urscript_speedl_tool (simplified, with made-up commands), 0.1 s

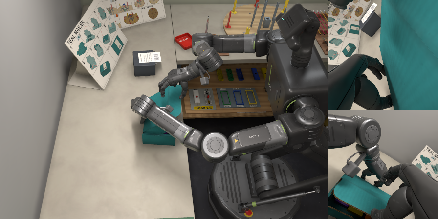R 55 958 923, -17 98 -6, -98 -17 7, 60, tips 15 9 124, 24 84 125, 6 84 125, -10 40 66, -22 39 59. L -74 1101 926, -15 99 4, 6 4 -100, 42, tips 15 -18 124, 24 -75 125, 6 -75 125, -10 -40 66, -21 -39 60. Base. Camera 1922, 2 75 66, 100 -2 0

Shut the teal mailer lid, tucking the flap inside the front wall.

right: speedl(in_tool([-0.010, -0.027, 0.099, 0.06, 0.00, 0.01]), a=5)
right: rq_move(97)
right: set_thumb([0.000, 0.000, 0.000])
right: set_index([0.000, 0.000, 0.000])
right: set_middle([0.000, 0.000, 0.000])
right: set_ring([0.000, 0.000, 0.000])
right: set_little([0.000, 0.000, 0.000])
left: speedl(in_tool([0.000, 0.000, 0.000, 0.00, 0.00, 0.00]), a=5)
left: rq_move(144)
left: set_thumb([0.000, 0.000, 0.000])
left: set_index([0.000, 0.000, 0.000])
left: set_middle([0.000, 0.000, 0.000])
left: set_ring([0.000, 0.000, 0.000])
left: set_little([0.000, 0.000, 0.000])
set_base([0.000, 0.000, 0.00])
